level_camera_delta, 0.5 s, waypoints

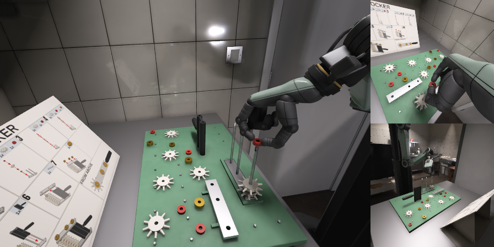R 157 234 339, -23 96 -18, -62 0 78, 6, tips 22 37 128, 25 71 131, 8 53 78, -13 50 70. Base. Camera 422, -2 46 89, 100 4 0

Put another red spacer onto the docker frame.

R499509496500500500494t500502499i500497498m500500500r500499501 B500500500
